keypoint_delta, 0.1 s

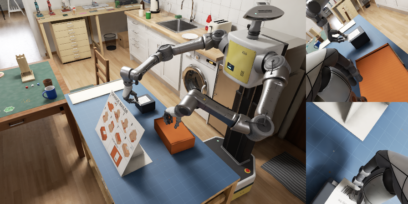R -129 901 1248, 53 79 32, -68 62 -40, 0, tips 17 43 133, 24 55 134, 6 55 136, -12 51 132. L 107 823 916, -1 100 1, 55 2 -83, 30, tips 15 -27 134, 25 -74 136, 7 -74 136, -11 -74 131. Base. Camera 992, -1 59 81, 100 1 0

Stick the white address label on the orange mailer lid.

R503491502501500500501500500t500513495i499493497m500494497r500500500 L500500500497500504502500496t501500500 B500500500
